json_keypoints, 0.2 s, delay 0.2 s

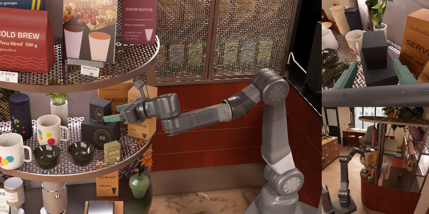R 577 408 1404, 90 12 -42, 13 -99 0, 72. Camera -358 1574 2292, 47 -73 -50, -83 -56 4
{"arm": {"points": [469.3, 393.4, 1454.5, 571.3, 453.6, 1404.2, 583.4, 362.0, 1404.2]}}

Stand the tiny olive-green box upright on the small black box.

{"arm": {"points": [396.1, 461.1, 1416.7, 513.0, 498.3, 1378.1, 505.7, 406.2, 1377.9]}}
